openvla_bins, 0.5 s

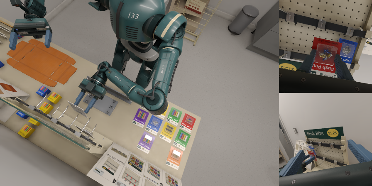R -420 -184 550, 17 90 -39, -98 12 -16, 110. L -256 65 630, -46 85 -26, 89 44 -11, 48. Base. Camera 878, 9 -40 -91

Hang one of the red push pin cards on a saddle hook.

128 128 128 128 128 128 255 106 130 126 128 128 128 87 128 128 128
